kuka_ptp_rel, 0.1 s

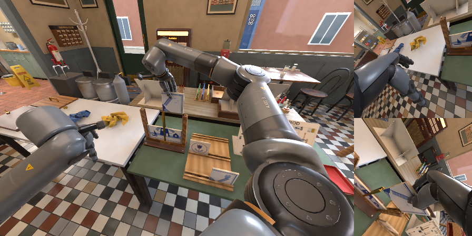R joints 90 66 -71 72 -119 97 -128, 650 -332 427, -22 -22 -95, 79 -61 -4, 1, tips 17 36 123, 24 55 124, 6 52 124, -13 50 120. L joints 51 44 -43 126 39 -102 69, 541 71 361, 0 0 -100, -100 0 0, 96, tips 17 13 122, 29 -106 123, 6 -107 125, -18 -107 121. Torso joints 678. Base. Head -32 38. Camera 124 -46 726, 67 -42 -61, -53 -85 0

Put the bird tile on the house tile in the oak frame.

R: PTP_REL {A1 -0.45, A2 0.18, A3 -0.08, A4 0.23, A5 -0.04, A6 -0.43, A7 0.20}
R: GRIP(0.0)
